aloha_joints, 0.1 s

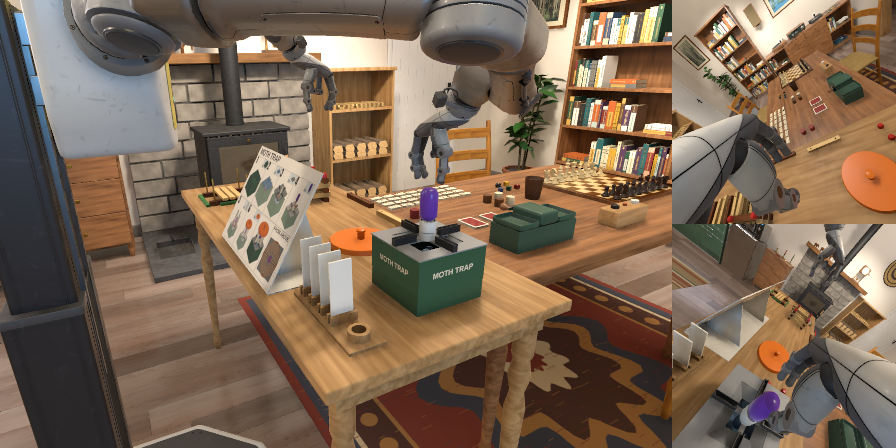R joints 72 58 -83 84 -55 52 113, 610 -141 271, 1 0 -100, -1 100 0, 44, tips 14 20 134, 26 81 136, 7 81 136, -11 44 71. L joints 80 84 -73 122 -116 74 -103, 554 297 382, 1 0 -100, -97 -26 -1, 47, tips 13 -19 134, 25 -82 135, 6 -82 135, -11 -44 71. Torso joints 845. Base. Camera 53 -857 487, 40 85 -34, 90 -43 -2
[1.400, 1.461, -1.272, 2.126, -2.019, 1.286, -1.798, 0.45, 0.013, -0.019, 0.134, 0.025, -0.082, 0.135, 0.006, -0.082, 0.135, -0.011, -0.044, 0.071, 1.253, 1.005, -1.451, 1.465, -0.957, 0.900, 1.964, 0.43, 0.014, 0.020, 0.134, 0.026, 0.081, 0.136, 0.007, 0.081, 0.136, -0.011, 0.044, 0.071, 0.845, 0.000, 0.000, 0.000]

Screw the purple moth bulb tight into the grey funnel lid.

[1.400, 1.463, -1.272, 2.127, -2.019, 1.285, -1.798, 0.46, 0.013, -0.019, 0.134, 0.026, -0.083, 0.135, 0.007, -0.083, 0.135, -0.011, -0.044, 0.071, 1.265, 0.871, -1.430, 1.258, -0.896, 1.254, 1.499, 0.43, 0.013, 0.020, 0.134, 0.026, 0.081, 0.136, 0.007, 0.081, 0.136, -0.011, 0.044, 0.071, 0.845, 0.000, 0.000, 0.000]
